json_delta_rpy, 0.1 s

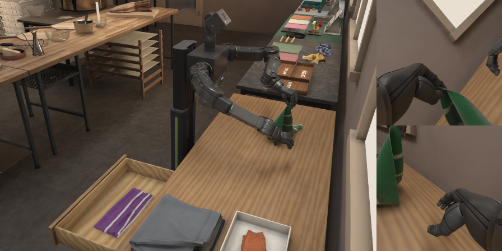R 574 -324 936, -8 43 -90, 91 39 11, 48, tips 12 9 105, 18 70 105, 3 70 105, -11 70 102, -23 72 91. L 579 -147 1067, 44 -15 -88, -83 31 -47, 0, tips 13 -31 103, 18 -39 104, 4 -35 104, -10 -39 103, -24 -40 91. Base. Camera 691 -1809 1836, -34 80 -49, 92 40 1

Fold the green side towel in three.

{"right": {"position": {"x": -2.9, "y": 12.6, "z": -4.1}, "rotation": {"roll": 1.4, "pitch": 1.6, "yaw": 0.6}}, "left": {"position": {"x": 0.4, "y": -0.8, "z": 0.8}}}
